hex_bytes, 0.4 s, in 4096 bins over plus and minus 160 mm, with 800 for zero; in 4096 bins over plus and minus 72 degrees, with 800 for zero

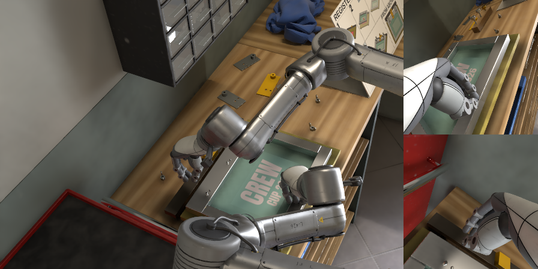R -141 1027 813, 0 100 -7, -89 3 46, 6, tips 17 40 134, 25 62 136, 7 62 135, -11 43 72. L 137 1049 733, 0 100 1, 36 1 -93, 0, tips 18 -47 132, 24 -56 133, 6 -57 133, -11 -61 131. Base. Camera 1926, -8 73 68, 99 11 0

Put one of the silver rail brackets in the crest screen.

4988D47967EB7E087BBF27F17AF8008008628008008527FF800800800800800800800800800FF580083B81280C7DD8068007F5803800800800800800800
